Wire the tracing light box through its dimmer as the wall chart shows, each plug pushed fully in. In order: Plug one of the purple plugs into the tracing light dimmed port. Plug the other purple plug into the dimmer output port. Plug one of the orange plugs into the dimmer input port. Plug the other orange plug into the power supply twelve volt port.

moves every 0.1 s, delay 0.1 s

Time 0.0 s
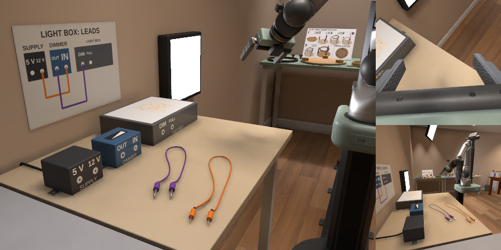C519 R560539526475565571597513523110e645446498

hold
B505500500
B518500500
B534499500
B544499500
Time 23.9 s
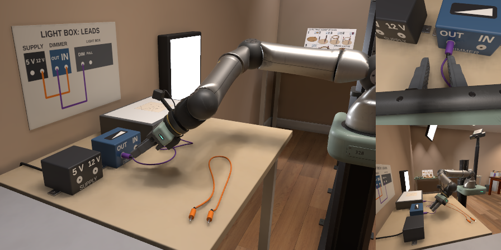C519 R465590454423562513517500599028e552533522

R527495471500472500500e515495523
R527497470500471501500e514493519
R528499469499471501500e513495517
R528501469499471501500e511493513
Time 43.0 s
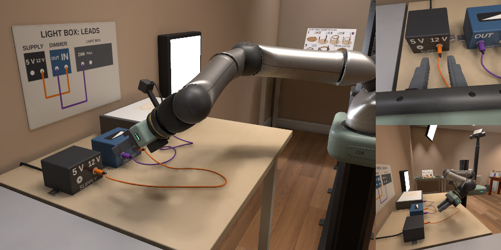C519 R460576429428557539548500588031e541532488

R508489495500500500540
R503495499500500500539
hold
hold
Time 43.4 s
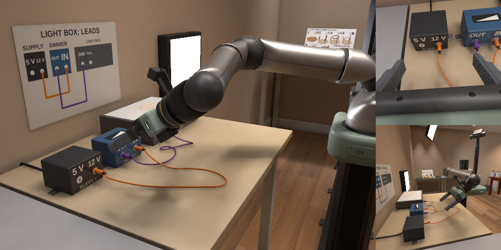C519 R465570427429558539548500588110e542528487

hold
hold
hold
hold
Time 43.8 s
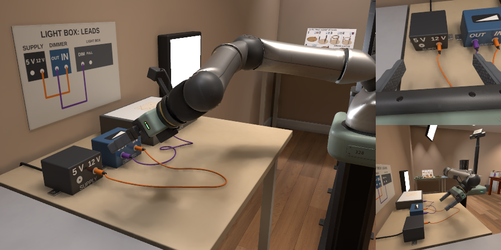C519 R465570427429558539548500588110e542528487

hold
hold
hold
hold
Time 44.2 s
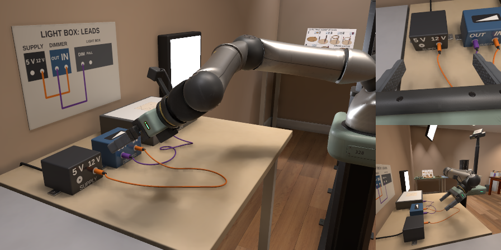C519 R465570427429558539548500588110e542528487

done
